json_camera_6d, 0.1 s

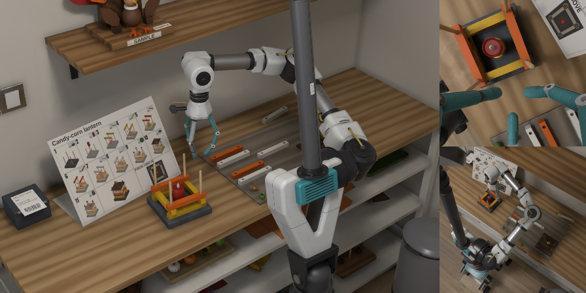R -71 19 2239, -3 83 55, 36 -51 78, 34, tips 0 -23 199, 20 12 200, -20 12 200. Base. Camera 1482, 0 -82 -57
{"arm": {"position": [-0.071, 0.019, 2.239], "rotation": [-0.933, -0.221, 0.284, 0.358, -0.506, 0.785], "gripper": 0.034, "thumb": [0.000, -0.023, 0.199], "index": [0.020, 0.012, 0.200], "middle": [-0.020, 0.012, 0.200]}, "base": [0.000, 0.000, 0.000]}

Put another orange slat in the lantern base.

{"arm": {"position": [-0.054, 0.012, 2.281], "rotation": [-0.771, -0.364, 0.522, 0.636, -0.417, 0.649], "gripper": 0.034, "thumb": [0.000, -0.023, 0.199], "index": [0.021, 0.012, 0.200], "middle": [-0.020, 0.012, 0.199]}, "base": [0.000, 0.000, 0.000]}
